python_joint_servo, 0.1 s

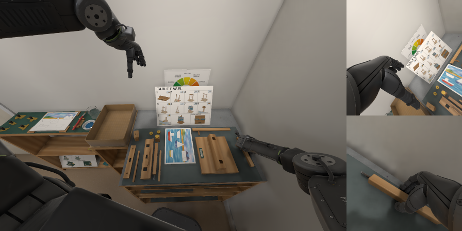R joints 69 26 -122 54 47 -54 139, 614 -316 25, 21 7 -97, 33 -94 1, 34, tips 13 16 105, 18 63 105, 3 63 105, -10 64 103, -23 65 92. L joints -18 127 36 111 102 -61 44, 498 274 530, 0 0 -100, -100 0 0, 81, tips 13 10 103, 18 -89 104, 3 -90 105, -11 -90 102, -24 -88 86. Torso joints 852. Base. Head 17 46. Camera 131 24 723, 66 20 -72, 29 -96 0
right.servo_j([1.201, 0.453, -2.124, 0.940, 0.828, -0.947, 2.432])
right.gripper.move(0.034)
right.move_thumb(0.013, 0.016, 0.105)
right.move_index(0.018, 0.063, 0.105)
right.move_middle(0.003, 0.063, 0.105)
right.move_ring(-0.010, 0.064, 0.103)
right.move_little(-0.023, 0.065, 0.092)
left.servo_j([-0.310, 2.213, 0.633, 1.929, 1.786, -1.067, 0.775])
left.gripper.move(0.081)
left.move_thumb(0.013, 0.010, 0.103)
left.move_index(0.018, -0.089, 0.104)
left.move_middle(0.003, -0.090, 0.105)
left.move_ring(-0.011, -0.090, 0.102)
left.move_little(-0.024, -0.088, 0.086)
torso.move(0.852)
base.move(0.000, 0.000, 0.000)
head.move(0.290, 0.807)

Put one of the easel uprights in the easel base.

right.servo_j([1.196, 0.448, -2.123, 0.930, 0.827, -0.943, 2.431])
right.gripper.move(0.033)
right.move_thumb(0.013, 0.018, 0.105)
right.move_index(0.018, 0.062, 0.105)
right.move_middle(0.003, 0.061, 0.105)
right.move_ring(-0.010, 0.062, 0.103)
right.move_little(-0.023, 0.064, 0.092)
